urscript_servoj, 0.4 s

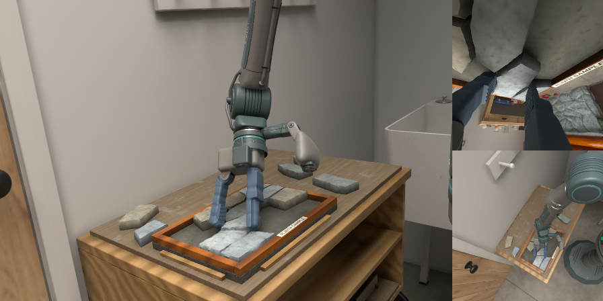R joints -18 63 102 -118 -44 36, 440 292 60, -32 54 -78, -94 -31 17, 56. Torso joints 377. Base. Camera 2 836 397, 63 -72 -27, -77 -64 -9
servoj([-0.3131, 1.1078, 1.7879, -2.0532, -0.7630, 0.6215])
rq_move(97)
set_torso([0.377])
set_base([0.000, 0.000, 0.0000])

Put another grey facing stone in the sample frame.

servoj([-0.3122, 1.0722, 1.8040, -2.0733, -0.7724, 0.6479])
rq_move(54)
set_base([0.000, 0.000, 0.0001])
